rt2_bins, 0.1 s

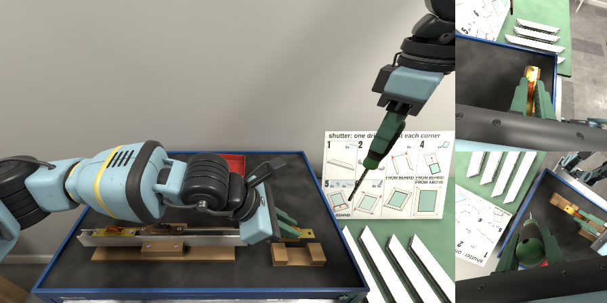R 408 -266 281, -1 -1 -100, -69 73 0, 33. L 346 -125 112, 2 -76 -65, -100 0 -3, 12. Base. Head 0 38. Camera 121 -1 480, 79 0 -61, 0 -100 0

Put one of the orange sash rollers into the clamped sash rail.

0 128 128 128 128 128 128 252 131 146 128 128 128 127 255 128 128 128 128 128
